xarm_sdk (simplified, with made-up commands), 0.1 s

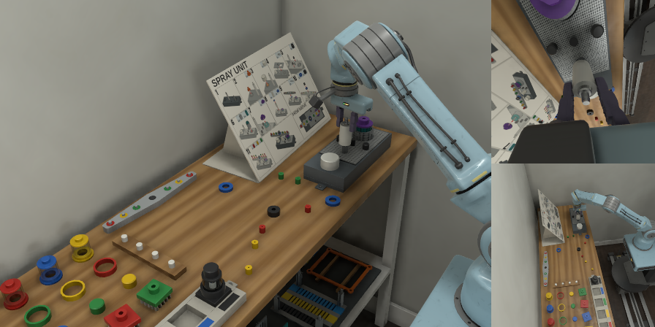R 571 -304 133, 2 1 -100, -99 14 -1, 31. Base. Camera -19 835 807, 53 -66 -53, -79 -61 -4
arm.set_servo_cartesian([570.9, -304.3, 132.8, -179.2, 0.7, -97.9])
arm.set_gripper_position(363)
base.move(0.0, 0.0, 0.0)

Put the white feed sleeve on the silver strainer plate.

arm.set_servo_cartesian([570.7, -304.1, 112.7, -179.2, 0.6, -97.8])
arm.set_gripper_position(330)
base.move(0.0, -0.1, 0.0)
